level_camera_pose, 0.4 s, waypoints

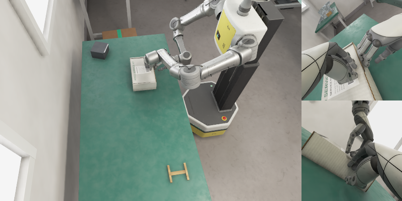R 67 1247 1093, -67 74 -9, -73 -67 -9, 26, tips 15 29 134, 25 72 136, 6 70 135, -11 73 132. L 9 1203 1064, 0 100 -3, 22 -3 -97, 8, tips 17 -39 134, 25 -64 136, 7 -63 135, -11 -63 131. Base. Camera 1296, 1 84 54, 100 -1 0
R517812523433574491427433491026t500500500i500500500m500500500r500500500 L502801516500600497522497403008t500500500i500500500m500500500r500500500 B500500500

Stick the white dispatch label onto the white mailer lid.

R516812523434574491426433490028t500499501m501505502 L504802516501600497522497403008i500502500m500498502
